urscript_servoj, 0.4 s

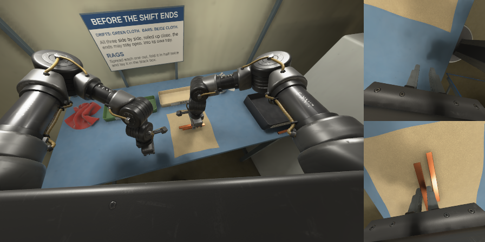R joints 85 10 -114 93 -65 -7 72, 481 -91 41, 0 0 -100, 98 19 0, 13. L joints 88 15 -118 130 -68 -20 123, 340 139 74, 0 0 -100, -98 -19 0, 25. Torso joints 838. Base. Head -3 57. Camera 120 -2 671, 54 -3 -84, -5 -100 0
servoj([1.4771, 0.1790, -1.9899, 1.6299, -1.1399, -0.1168, 1.2516]) # right
rq_move(224) # right
servoj([1.5372, 0.2552, -2.0635, 2.2613, -1.1920, -0.3407, 2.1420]) # left
rq_move(198) # left
set_torso([0.838])
set_base([0.000, 0.000, 0.0000])
set_head([-0.0507, 1.0012])

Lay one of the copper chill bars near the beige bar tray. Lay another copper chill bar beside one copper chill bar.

servoj([1.4519, 0.1396, -1.9905, 1.5942, -1.1351, -0.1285, 1.2580]) # right
rq_move(239) # right
servoj([1.5389, 0.2534, -2.0695, 2.2631, -1.1863, -0.3409, 2.1430]) # left
set_base([0.000, 0.000, -0.0002])
